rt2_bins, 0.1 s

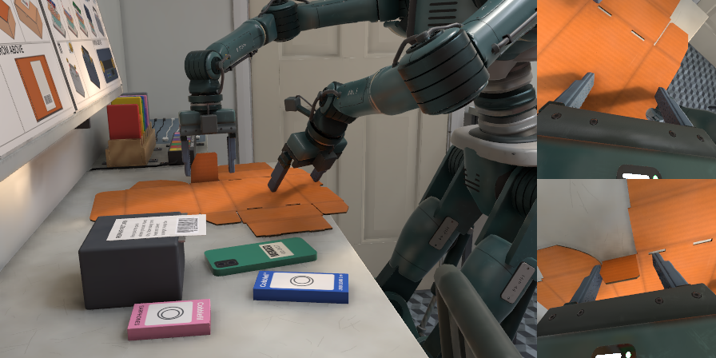R 542 -108 32, 0 7 -100, -100 -4 0, 80. L 379 -22 18, 27 -56 -78, -90 -44 0, 99. Base. Camera 612 1005 302, -17 -95 -26, -98 18 -3

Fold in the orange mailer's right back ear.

0 126 128 132 128 128 128 70 128 128 128 128 128 128 23 128 128 128
